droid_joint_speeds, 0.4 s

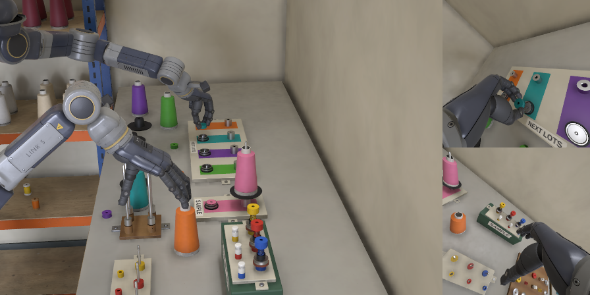R joints 74 65 -52 100 61 -92 7, 478 -405 1086, 0 0 -100, 100 -1 0, 96, tips 15 -12 123, 21 106 124, 4 106 125, -13 107 122, -28 104 102. L joints 51 75 -96 71 37 -70 83, 609 400 908, 3 3 -100, -64 -77 -5, 18, tips 15 -29 124, 24 -62 125, 7 -62 125, -10 -43 56, -22 -42 51. Torso joints 619. Base. Camera 530 -1515 1693, 6 91 -41, 100 -8 -1

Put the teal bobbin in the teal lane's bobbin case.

[0.00, 0.00, 0.00, 0.00, 0.00, 0.00, 0.00, 0.00, 0.000, 0.000, 0.000, 0.000, 0.000, 0.000, 0.000, 0.000, 0.000, 0.000, 0.000, 0.000, 0.000, 0.000, 0.000, 0.00, 0.00, 0.00, 0.01, -0.01, -0.01, 0.01, 0.97, 0.000, 0.000, 0.000, 0.000, 0.000, 0.000, 0.000, 0.000, 0.000, 0.000, 0.000, 0.000, 0.000, 0.000, 0.000, 0.000, 0.000, 0.000, 0.000]
